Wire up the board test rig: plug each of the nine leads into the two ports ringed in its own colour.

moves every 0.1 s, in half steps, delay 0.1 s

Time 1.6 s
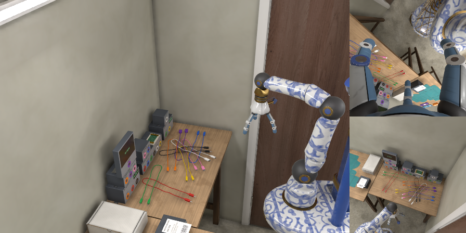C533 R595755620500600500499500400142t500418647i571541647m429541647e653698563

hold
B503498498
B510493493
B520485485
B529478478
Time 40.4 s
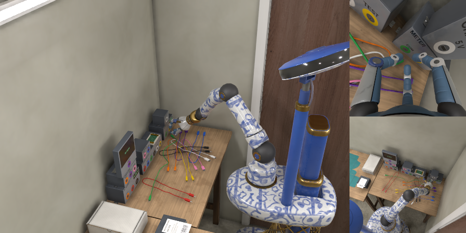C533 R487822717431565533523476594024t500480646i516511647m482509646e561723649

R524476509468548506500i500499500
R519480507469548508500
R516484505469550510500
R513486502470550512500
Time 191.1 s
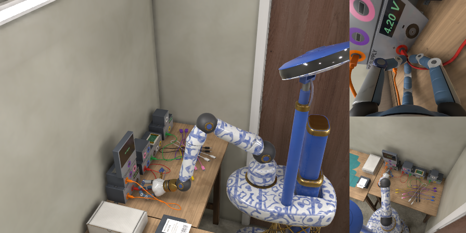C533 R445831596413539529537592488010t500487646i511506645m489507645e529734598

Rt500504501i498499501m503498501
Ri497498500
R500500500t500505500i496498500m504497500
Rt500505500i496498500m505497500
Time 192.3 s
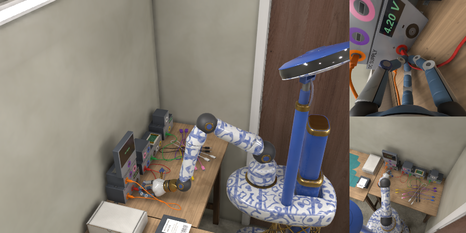C533 R445831596413539530537592488000t500493648i506505648m491505648e529734598

Rt500538470i461476456m543475454
Rt500534475i465478463m539477462
Rt500530479i472482472m536478468
Rt500527483i476484478m532481474
R496498501t500523486i480486483m528483479
R494496502t500519489i484489487m523486484
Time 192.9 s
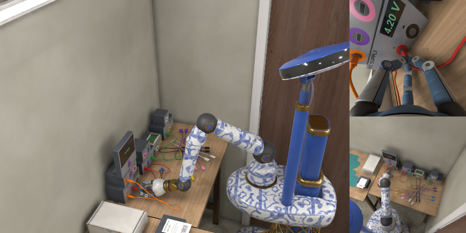C533 R445831596413539530537592488000t500494648i502504646m492505648e529734598

R490496503i485489488m522486485
R487498506i484488487m523485484
R483498507t500520488i483487486m524485483
R480500509t500521488i482487485m525484482
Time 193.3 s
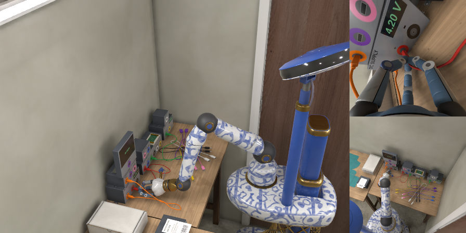C533 R444830596413539529537592488000t500495648i503504646m492506648e529734598

R476498510t500521487i481486484m526484481
R476500510t500522486i480486483m527483480
R474498510t500523486i479485482m528482479
R470500512t500523485i478484481m529482478
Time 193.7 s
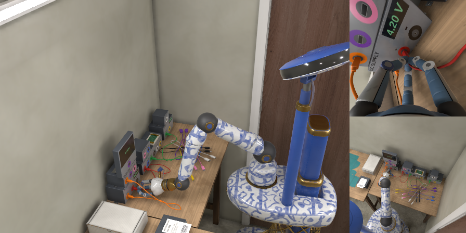C533 R443830597413539529537592488000t500495648i503505646m492506648e529734599

R470500512t500524485i477484480m530481477
Rt500524484i477483479m531480476
Ri476482478m531479475
Rt500525483i475481477m532479474
hold
R478502509t500516489i482486485m524483482
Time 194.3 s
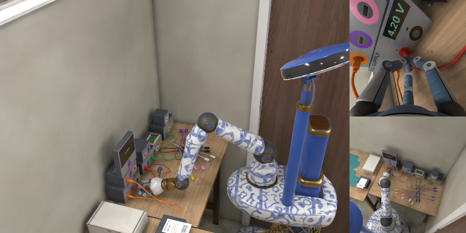C533 R443830597413540529538592488000t500497647i503506646m492507648e529734599

R485502507t500500496i498495496m507493494
R489502506t500489499i510502500m495500498
R491500505t500487499i512503501m493502499
R495498506t500487501i513504502m492502500
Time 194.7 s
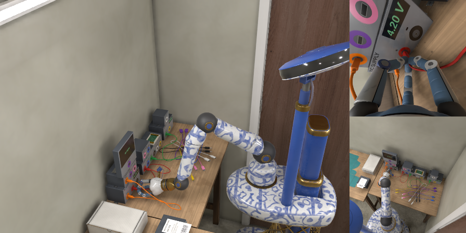C533 R442830597413539529537592488004t500491645i507507645m490507646e529734599

R504496501t500495501i508502502m494502501
R511484496i502501501m498501501
R518474496t500497500i503502500m496502500
R530466507499502498500t500495500i503502500m496502500
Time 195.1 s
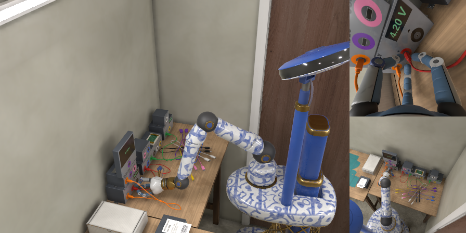C533 R443828597413539530537592488020t500483647i516509647m484509647e530733599

R541464525499506496500i503502500m497502500
R550468558497516490500
R553476588493528483500
R550484606490536480500
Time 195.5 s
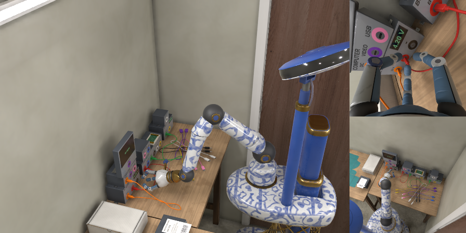C533 R452821605417543535540590484028t500478647i519511647m481511646e537724601

R548490613490538480500
R545494616490538480500
R544496618488538481500
R544496618486538481500
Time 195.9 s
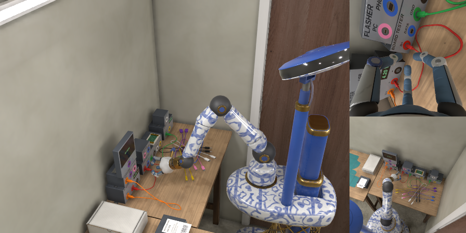C533 R463820629435557551545582465028t500478647i519511647m481511646e545716607

R544496618484538484500
R541494615485538486500
R541494615483538486500
R543496616484536488500
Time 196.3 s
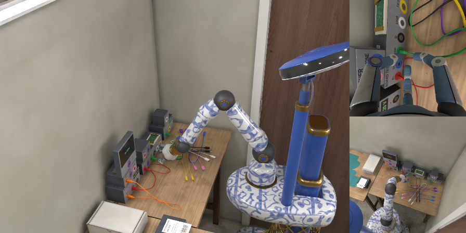C533 R473819653457569558541572445028t500478647i519511647m481511646e550713613

R543496616484536488500
R543496616482536491500
R543496616482536491500
R544496618481536493500
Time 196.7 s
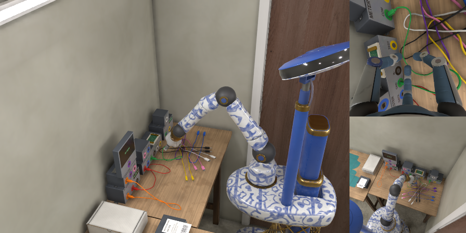C533 R483819678477579557529562427028t500478647i519511647m481511646e553713622

R543496616481536493500
R544496618482534495500
R543498616482534497500
R544498618483534499500
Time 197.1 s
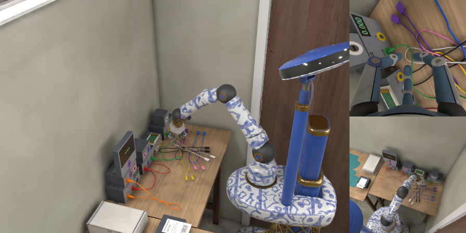C533 R493818702494587550511550414028t500478647i519511647m481511646e556718637

R543500614483532499500
R540504605485526500500
R534508588488520502500
R526514567494514502500
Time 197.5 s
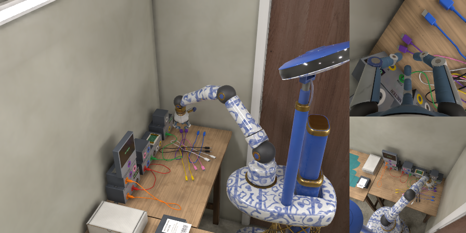C533 R502819724504592539492539408028t500478647i519511647m481511646e558727652

R517520547
R510520526
R506518513
R501510504500500500500
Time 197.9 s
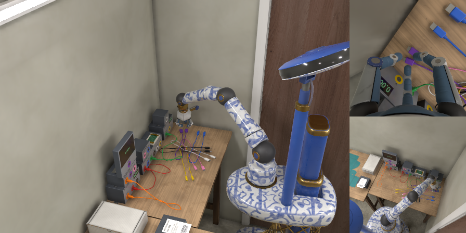C533 R506823733505593537488538408028t500478647i519511647m481511646e559734659

hold
R500502500
hold
hold
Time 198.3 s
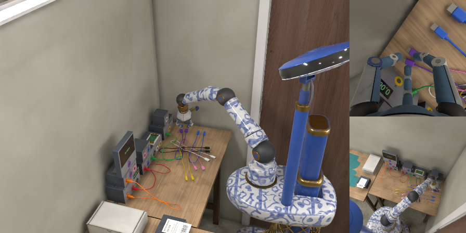C533 R506824733505593537488537408028t500478647i519511647m481511646e558735659

hold
R505508503
R511518507
R513524508
R513524508500498500500
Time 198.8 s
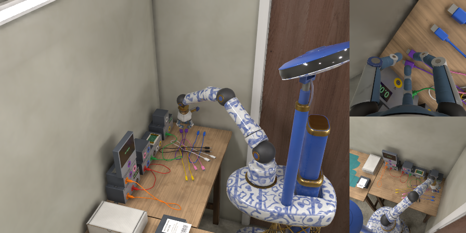C533 R507826734505593537488537408028t500478647i519511647m481511646e559736660

R508522506
R505520503
R500514500
R500508500
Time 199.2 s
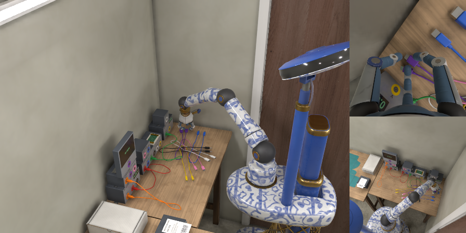C533 R509830735505593537488537408028t500478647i519511647m481511646e559737661

R500504500
hold
hold
R504500499500504500500
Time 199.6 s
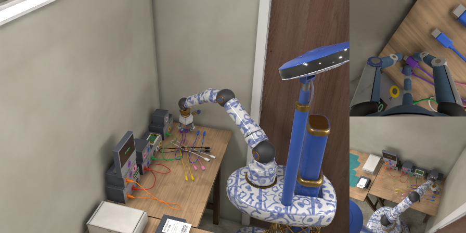C533 R509832735505593537488537408028t500478647i519511647m481510646e559738662

R506500498500508500500
R508500498502510499500
R508500498502512499500m499501500
R510500497500516500500
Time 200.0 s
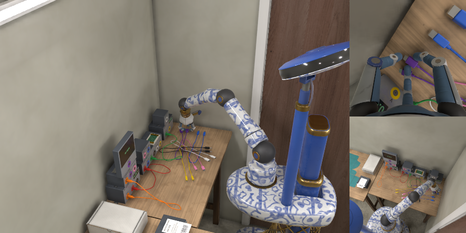C533 R510832735507592537483538409028t500478647i519511647m481511646e558738661

R513498496500520500500
R515500495500522500500
R515500493500522500500m501500500
R513500496500522500500
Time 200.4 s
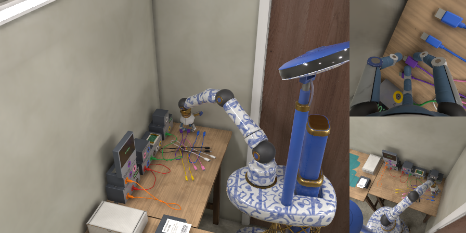C533 R512832734511592536472538412029t500478647i519511647m480511646e557737660

R513498496500522500500
R513500494499522498500
R515500493499522498500
R515500495498522501500e506504506
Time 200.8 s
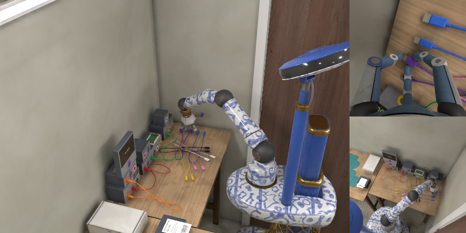C533 R516832733518592534457538418029t500478647i519511647m481511646e556738660

R513498496498520501500e509504510
R510496499500512500500
R502494499
R500484500
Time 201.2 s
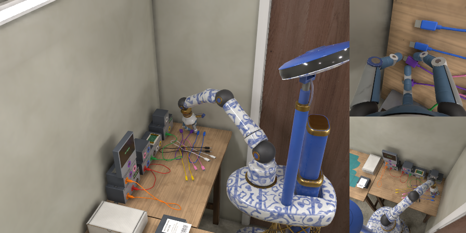C533 R518831732521593531448538423028t500478647i519511647m481511646e557738661

R500478500t500498500i502501500m498501500
R494482495506490498500
R487490493513478496500t500498500
R482496491518472496500i501501500
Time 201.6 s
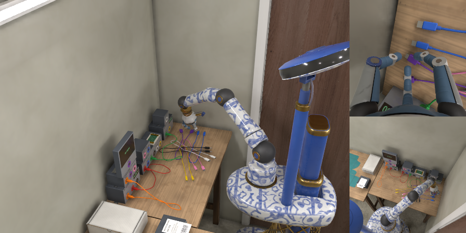C533 R517828731520592535452540422032t500476647i521512647m479512646e557736659

R483496493518472496500
R483496493518472496500
R485496492518472496500
R483496493516474497500
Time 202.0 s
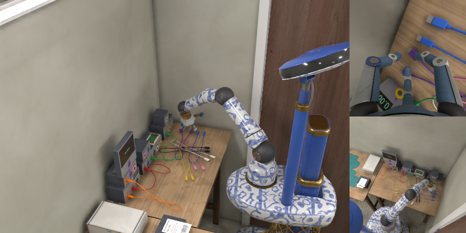C533 R513827730514586550470552420033t500475647i521512647m479512646e556731654

R486494494516474497500
R485496492518474496500
R485496492518472496500
R486496494518472496500
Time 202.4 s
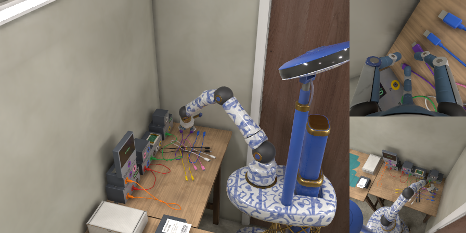C533 R510826729506579562486562422033t500475647i521512647m479512646e554727648

R486496494518472496500
R484494495518474496500
R484494495516474497500
R488496495514480498500
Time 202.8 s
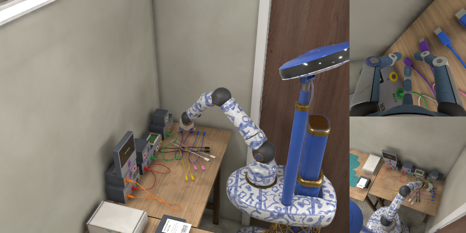C533 R506825729494571571503571429033t500475647i521512647m479512646e551725642

R492498496510486499500
R495500497504492499500
hold
hold
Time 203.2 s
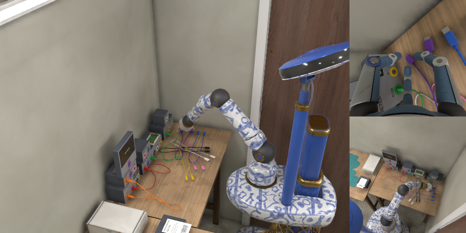C533 R504824728489567573511574434033t500475647i521512647m479512646e548724638

R489508506
R479518513
R472524517
R473522515
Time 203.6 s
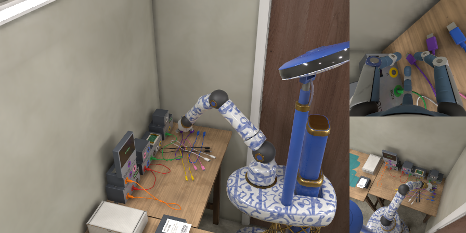C533 R502827730489567573511574434033t500475647i521512647m479512646e547727640

R482520510
R494520506
R499518504
R499514503
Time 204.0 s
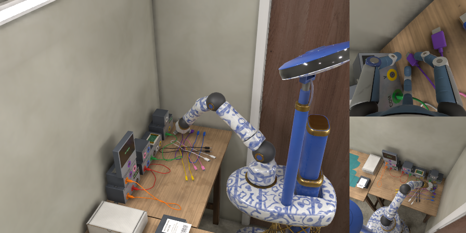C533 R499831732489567573511574434033t500475647i521512647m479512646e544732642

hold
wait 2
R500504500t500505500i496499500m503499500
R500506500
R500508500t500505500i496499500m504499500
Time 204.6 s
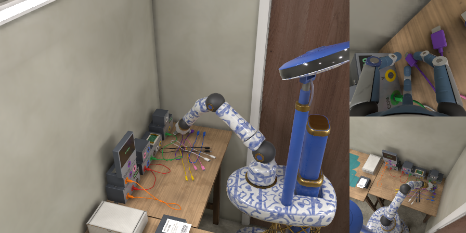C533 R498832732489567573511574434031t500476647i521510646m480511646e543733642

Rt500505500i496500501m503500501
R503506501t500505500i496500501m503500501
R503506501t500505500i496500501m504500501
R501508502t500505500i500503500m500503500
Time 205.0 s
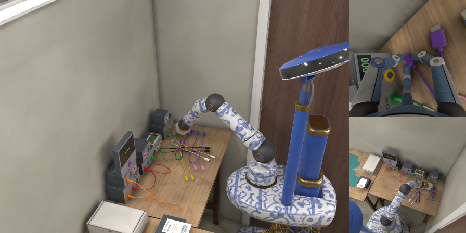C533 R498833732489567573511574434020t500483647i517507646m483507646e543733642

Rt500505500
Rt500505500
Rt500505500
Rt500505500
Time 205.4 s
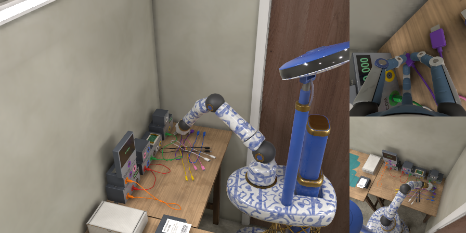C533 R498833732488567573511574434015t500489647i517506646m483506645e543733642

Rt500505500
Rt500503498i496501499m504501499
Rt500508495i488497495m511497496
Rt500513491i481492490m518493491
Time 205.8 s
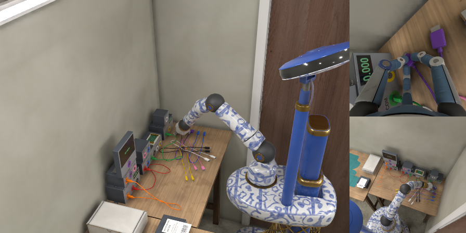C533 R498833732488567573510574434012t500493647i517506645m483506645e543733642

Rt500513491i480492489m519492489
R501496502t500512493m519493490
R502490499t500510494
R501480497
R503474495t500507496i480493489m519492489
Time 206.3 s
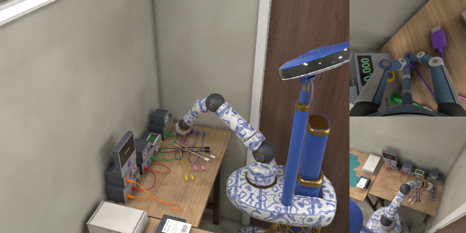C533 R498833732489567573511574434007t500498643i515505645m485506645e543733642

R502470493
R501470491
R500474494
R501482496t500506497m520493489
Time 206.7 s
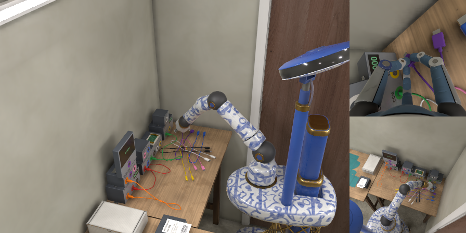C533 R499827730489567573511574434007t500498643i515505645m485506645e546729641

R499490498
Ri479494489
R500498500
hold
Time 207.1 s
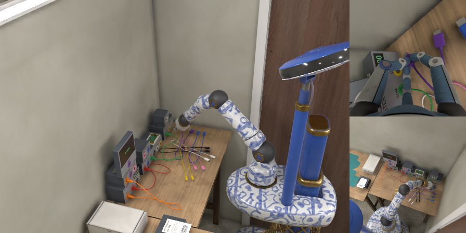C533 R499824730489567573511574434007t500498644i515505645m485506645e547727640

Ri479493488m521494489
Rt500505497m521494488
R500498500500498500500i478493487
R499488496500496500500
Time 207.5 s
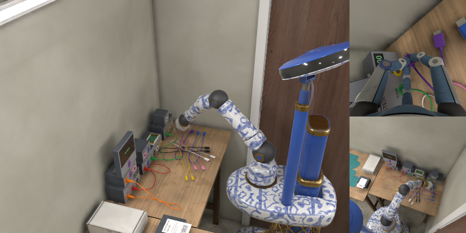C533 R499824730489567573511574434007t500498644i515506645m485506645e547727640

R496478493500492500500i478494487
R492478488496480499500m522494488
R489482487493466498500t500504498
R491488484491454499500
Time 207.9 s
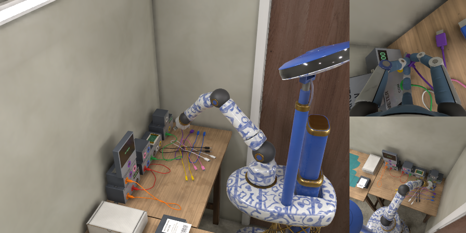C533 R498821728484568572516574434007t500498643i515506645m485506645e549724639

R490492480491448499500i477494487
R491496478493446498500
R492500475498446501500
R493498477501444504500i477495487
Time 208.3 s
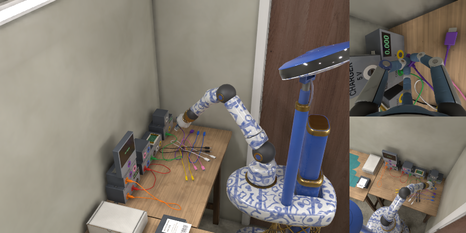C533 R495820724462572558540569440007t500498644i515506645m485506645e558720643

R491496478503444510500
R490498474506444513500t500503498
R491500478507448517500m522495487
R486502483506454519500
